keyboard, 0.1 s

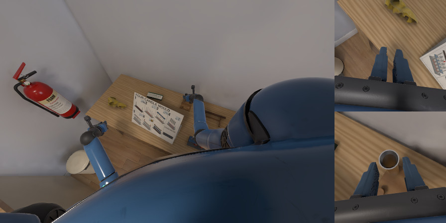R 180 828 630, -21 71 67, 96 0 29, 46. L -449 726 313, -21 71 67, 96 0 30, 16. Base. Camera 1739, 0 87 49, 100 0 0

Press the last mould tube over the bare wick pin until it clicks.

R> a1 f5 w2
